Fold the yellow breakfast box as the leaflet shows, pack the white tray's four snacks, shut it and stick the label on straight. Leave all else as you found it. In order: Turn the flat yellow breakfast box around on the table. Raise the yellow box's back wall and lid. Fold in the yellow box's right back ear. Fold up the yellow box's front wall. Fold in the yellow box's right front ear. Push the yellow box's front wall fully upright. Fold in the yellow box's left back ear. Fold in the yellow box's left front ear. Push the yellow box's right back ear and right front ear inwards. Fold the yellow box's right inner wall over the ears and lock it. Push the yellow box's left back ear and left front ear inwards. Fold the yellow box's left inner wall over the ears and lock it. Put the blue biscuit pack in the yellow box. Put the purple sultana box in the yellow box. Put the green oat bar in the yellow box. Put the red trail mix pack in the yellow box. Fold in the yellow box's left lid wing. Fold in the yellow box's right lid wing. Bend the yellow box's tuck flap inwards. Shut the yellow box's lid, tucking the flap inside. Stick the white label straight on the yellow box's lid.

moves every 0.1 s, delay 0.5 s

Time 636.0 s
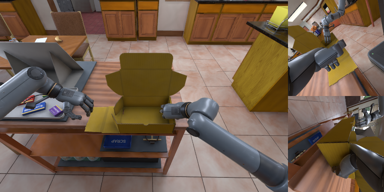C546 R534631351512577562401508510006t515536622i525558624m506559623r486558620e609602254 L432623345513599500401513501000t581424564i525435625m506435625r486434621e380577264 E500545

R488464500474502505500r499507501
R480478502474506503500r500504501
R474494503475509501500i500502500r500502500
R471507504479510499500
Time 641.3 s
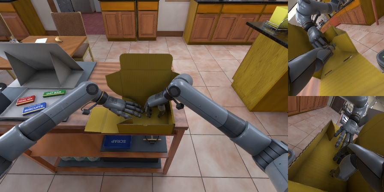C545 R515633351503600495402504520030t516524624i526571625m506569625r485570621e594597284 L473641351513599500401513502028t557396574i533357596m506347601r478355596e397593281 E500545

Ri500499500m500514504 L477474491500495498500r500500499
Ri500499500m500514504 L469486482500490496500r500499499
L462497473500486495500r500500499
L459504469501484494500
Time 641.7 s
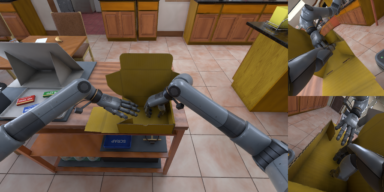C545 R516633351503600495402504520030t516524624i526572625m506569624r485570621e594597284 L468633348513599500401513502028t558397574i533357596m506347601r478356597e391588277 E500545

Ri500498500 L461507469501484494500e480475436
Rm500515504 L464508471500484494500e486470441
L466510472500484494500
Ri500498500 L468513471501485494500
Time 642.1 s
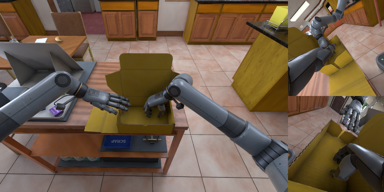C545 R515633351503600495402504520030t516524624i526572625m506570624r485570621e594597284 L456620341517599503402517492028t558397574i533357596m506347601r478355596e380580262 E500545

Ri500497500 L472523470502485494500
L478535471503486493500
L484543473504487493500e521521453
Ri500497500 L488547475504487493500
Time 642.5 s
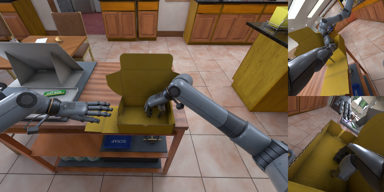C545 R516633351503600495402504520030t516524624i526571625m506570624r485570621e594597284 L442622329524597509407525473028t558397574i533357596m506347601r478356597e374572242 E500545

Rm500515504 L491542478503489494500
L494532484502492496500
Ri500497499 L496519491501495498500
Rm500515504 L498508497500498499500
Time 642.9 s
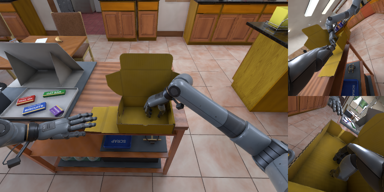C545 R516633351503600495402504520030t516524624i526571625m506570624r485570621e594597284 L431631317531593518418536455028t558397574i533357596m506347601r478356597e377574217 E500545

Ri500497499
Ri500501500 L500501502
hold
hold
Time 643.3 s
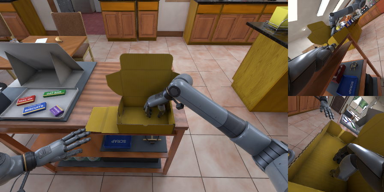C545 R516633351503600495402504520030t516524624i526571625m506570624r485570621e594597284 L427648307535589529431546444028t558397574i533357596m506347602r478356597e388584200 E500545

Ri500501500 L500501502
Rm500514505 L499501503
hold
L499501502
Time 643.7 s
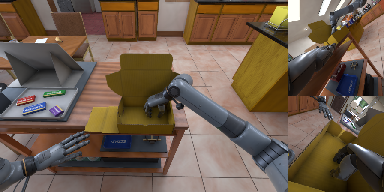C545 R516633351503600496402504520029t516524624i526569624m506571624r485570621e594597284 L426649306535589529432546443028t558397574i533357596m506347601r478356597e389585200 E500545

hold
hold
Rm500514504 L501508501500500499500
L502516500501500499500
R501510500 L503524501502500498500e507514502
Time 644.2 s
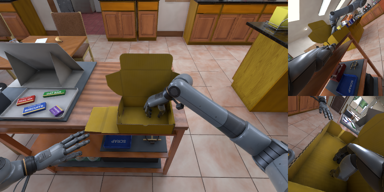C545 R516633351503600496402504520029t516524624i526570624m506570625r485570621e594597284 L426649306535589529432546443028t558397574i533357596m506347601r478356597e389585200 E500545

L503526503
L502519511501500499500
Rm500513504 L501509519
L501500522
L501491520
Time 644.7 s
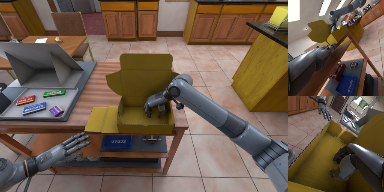C545 R516633351503600496402504520030t516524624i526570624m506570625r485570621e594597284 L426654306536588531432548444028t558397574i533357596m506347601r478356597e391589201 E500545

L500480514499500500500
L499470509499502500500
L500465507499505501500r500501501e484480506
L501463508498509502500m500499499r500500501
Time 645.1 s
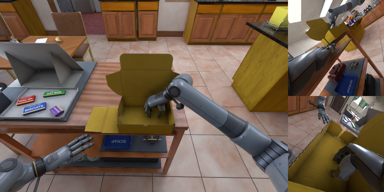C545 R516633351503600496402504520030t516524624i526570624m506570625r485570621e594597284 L427660310538587532433550445028t558397574i533357596m506347602r478356597e391594205 E500545

L502463511498513503500
L504465515499516503500r500499500
L509467517499518502500m500497497
L513469519498518502500
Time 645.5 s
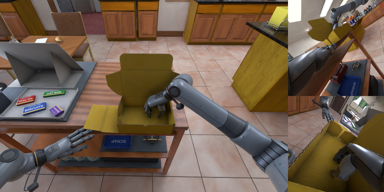C545 R516633351503600496402504520030t516524624i526570624m506570625r485570621e594597284 L428652316538587531432549445027t558397574i533357596m506348602r478356597e388591209 E500545

L518473521498517503500m500497497r500499498e489492545
L521476523499517503500m500498497e493494549
L524479525499517503500m500497496
L525482525500516503500r500499498
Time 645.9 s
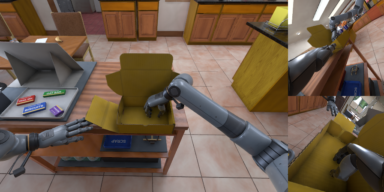C545 R516633351503600496402504520029t516524624i526570624m506570625r485570621e594597284 L429635320539590520420544460027t558397574i533357596m506349603r478355597e379583221 E500545

L521488520500513502500m500499498r500499498
L516492515500509501500r500498497
L508496508m500501501
Lr500497497
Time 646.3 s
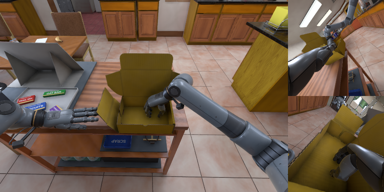C545 R516633351503600496402504520030t516524624i526570624m506570625r485570621e594597284 L436624327539592509411540478028t558397574i533357596m506347601r478356598e377581236 E500545

hold
L500501502m500500501r500497497
Rm500512504 Lm500501501
L501501502t508506503i499504506m500503504
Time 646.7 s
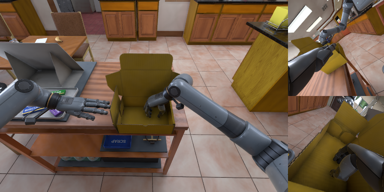C545 R515633351503600496402504520030t516524624i526570624m506570625r485570621e594597284 L445618335537593502407537497028t558397574i533357596m506346600r478358600e379583254 E500545

Lt522528518i499511512m500510510r501506506
Lt517558536i497525521m500527518r502514513
Lt488583546i497527520m500538519r503527519
Lt442592533m500529512r503529515
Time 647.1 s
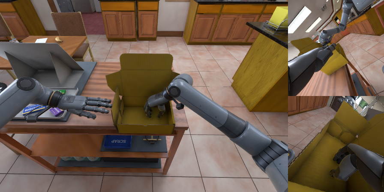C545 R516633351503600496402504520029t516524624i526570624m506570625r485570621e594597284 L445618335537593502407537497028t558397574i533357596m506346601r478355597e379583254 E500545

Lt442566516m500520506r502522509
Li499509504m500510503r501511503
Lm500509502
Lt494505498m500504500
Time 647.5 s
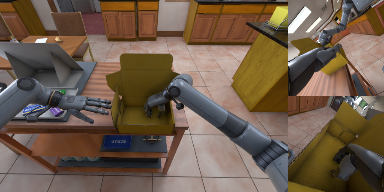C545 R516633351503600496402504520029t516524624i526570624m506570625r485570621e594597284 L445618335537593502407537497047t579432597i531373612m506364615r479367609e379583254 E500545

Lm500502500
hold
L501501502t499490502i500505502m500504500r500505500
L503499503499501500500t500484502i499510502m500509500r501510500
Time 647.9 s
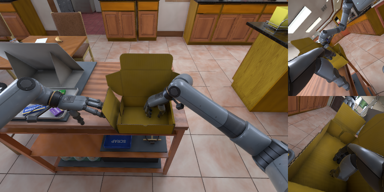C545 R516633351503600496402504520029t516524624i526570624m506570625r485570621e594597284 L445618335537593502407537497096t521510623i529391622m506392625r482393621e379583254 E500545

L505497504t500483501i499511501m500511499r501511500
L507496505500501501500t500488500i499511500m500511500r501511500
L509495505500501501500t500496500i499509500m500511500r501511500
L510494505t500495500i499510500m500505500r501511500
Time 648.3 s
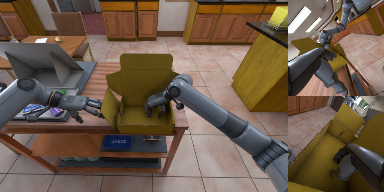C545 R516633351503600496402504520029t516524624i526570624m506570625r485570621e594597284 L445618335537593502407537497096t517513622i529394623m506395625r482393621e379583254 E500545

L510494505500501500500i500504500m500505500r500504500
L509494505500502500500t500497500i500502500m500503500r500504500
L509494505t500498500m500501500
L510495504500501501500t500491500i500504500m500502500
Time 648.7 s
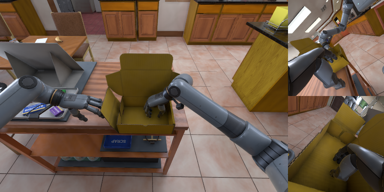C545 R516633351503600496402504520029t516524624i526570624m506570625r485570621e594597284 L447617336536593501407536498070t517494624i528408625m506408625r483407621e380583257 E500545

Rm500512503 L510494504t501483498i499509499m500504499
L510494505499501501500t501481498i499511499m500505499
L510494505t500507500i500499500m500499500
L510495505500501500500m500496500
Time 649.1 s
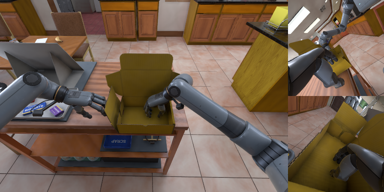C545 R516633351503600496402504520029t516524624i526570624m506570625r485570621e594597284 L452614337536593500407536500060t517491624i527414625m506415625r484414621e381583260 E500545

L509494505500502500500t499515501m500495501
Rm500512504 L509494505m500496501
L509495504m500497501
Ri500501501m500511505 L507496503500501500500
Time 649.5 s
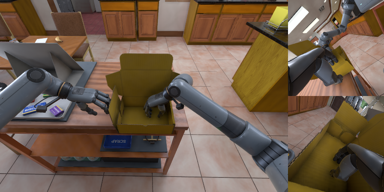C545 R516633351503600496402504520030t516524624i526570624m506571624r485570621e594597284 L456611338535594499406535501037t518475622i526423624m506420624r484416621e382583264 E500545

L505497503m500498500
hold
hold
Lm500499499
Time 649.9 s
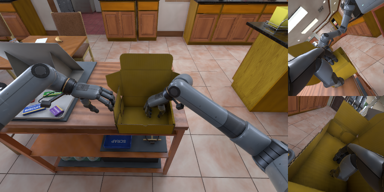C545 R516633351503600496402504520030t516524624i526570624m506570624r485570621e594597284 L459608340535594499406535503057t517490624i527417625m506416625r484416621e383583266 E500545

Ri500500499
L502501503m500500499
L506501505
L511502508500500501500
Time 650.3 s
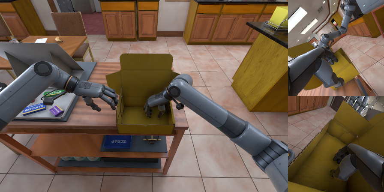C545 R516633351503600496402504520030t516524624i526570625m506570625r485570621e594597284 L461607340535594499406535504058t517490624i527417625m506415625r484416621e384583268 E500545

Rm500512504 L517504510501500501500e506500513
L521506511502500502500m500500501
L522509511504499504500
L520512511507499505500
L518515511508499506500i500497500
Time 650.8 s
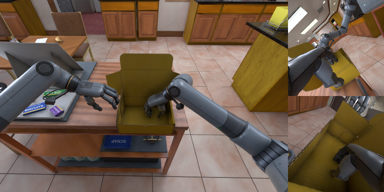C545 R516633351503600496402504520029t516524624i526570624m506570625r485570621e594597284 L464607341534594499406534504058t517490624i527417625m506415624r484416621e385583270 E500545

L515518511508499506500
L512520511508499506500i500497500
Rm500512504 L508522511508499507500i500497500
L504523510508498507500
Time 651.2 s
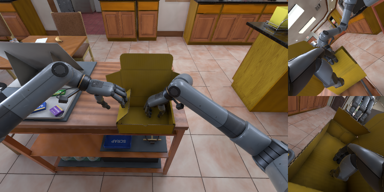C545 R516633351503600496402504520029t516524624i526570624m506570625r485570621e594597284 L472610345530595505405529505057t517490624i527418625m506415625r484416621e388584276 E500545

L502522510506497509500
L502521509502497513500i500501500
L502519508499497517500
L502520506497496517500i500502500
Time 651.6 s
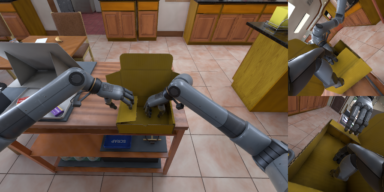C545 R515633351503600496402504520029t516524624i526570624m506570625r485570621e594597284 L477618349521596517402520508059t517490624i527415625m506415625r484416621e391586278 E500545

L502519504496496515500i500503500
L501515502497497511500
L500510501499499507500
L500506501i500502500
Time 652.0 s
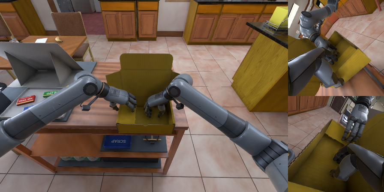C545 R516633351503600496402504520030t516524624i526570624m506570625r485570621e594597284 L478625352506597522400505505060t517490624i527414625m506415625r484416621e392586280 E500545

hold
hold
L499501502t500495500i500501500m500505500r500505500
L497501502i500501500
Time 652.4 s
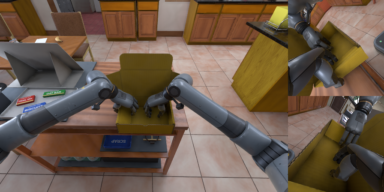C545 R515633351503600496402504520030t516524624i526570624m506570625r485570621e594597284 L477631353486597518401486501058t517490624i527416625m506415625r484416621e397585287 E500545

L496502502t500495500i500501500m500505500r500505500
L495502502t500496500i500501500m500499500r500505500
L495501502t500496500i500501500r500505500
Rm500511504 L495501502r500505500
L495502502t500497500i500501500r500501500
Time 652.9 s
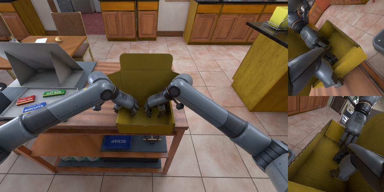C545 R515633351503600496402504520030t516524624i526570624m506571625r485570621e594597284 L477632353485597518401485501054t517487624i527416625m506418625r484419621e397585287 E500545

L495502502t500497500
L494502502t500497500
L495501502t500497500
L495501502t500497500
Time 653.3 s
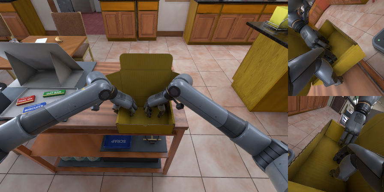C545 R515633351503600496402504520030t516524624i526570624m506570625r485570621e594597284 L475632353485597518401485501051t517483624i527415625m506416625r485423621e396585286 E500545

L495502501t500497500r500501499
L495502501t500497500
L496501502t500497500
Lr500501500
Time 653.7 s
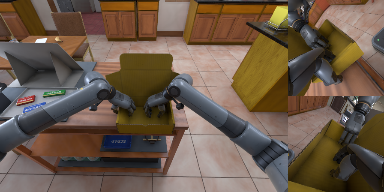C545 R515633351503600496402504520030t516524624i526570624m506570625r485570621e594597284 L474633353485597518401485501048t517480624i527415625m506416625r485422622e396585286 E500545

L498501502t500497500i500501500r500501500
Lr500501500
Lt500498500i500501500r500501500
Lt500498500i500501500r500501500
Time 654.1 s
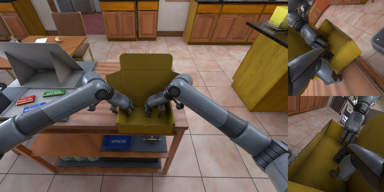C545 R515633351503600496402504520030t516524624i526570624m506570625r485570621e594597284 L472633353485597518401485501045t517477624i527415625m506416625r484420621e395584285 E500545

Lt500498500
Lt500498500
Rm500510504 Lt500498500i500501500r500501500
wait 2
Lt499499500r500501500
L498501502499500499500
L498501502499500497500t500499500
L497501502500501494500t500501499i500502500r500501500
L496501502500501491500t501491497i499508500m500505499r500502500
